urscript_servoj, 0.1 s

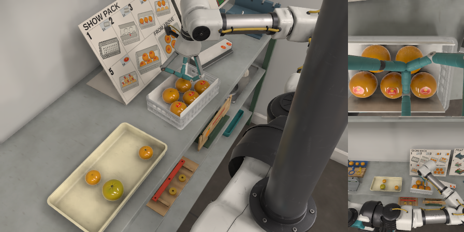R joints 78 85 -71 130 84 -87 165, 470 -411 897, 14 -1 -99, -50 -86 -6, 0, tips 0 -6 167, 5 3 167, -5 3 168. Torso joints 286. Base. Camera 15 230 1628, 39 -52 -76, -79 -61 1
servoj([1.3656, 1.4921, -1.2395, 2.2775, 1.4704, -1.5250, 2.8829])
rq_move(255)
set_thumb([0.000, -0.006, 0.167])
set_index([0.005, 0.003, 0.167])
set_middle([-0.005, 0.003, 0.168])
set_torso([0.286])
set_base([0.000, 0.000, 0.0000])

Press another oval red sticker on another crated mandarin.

servoj([1.3293, 1.4944, -1.2628, 2.2801, 1.4289, -1.4807, 2.8882])
set_thumb([0.000, -0.003, 0.166])
set_index([0.002, 0.002, 0.165])
set_middle([-0.001, 0.001, 0.166])
set_base([0.000, 0.000, -0.0001])
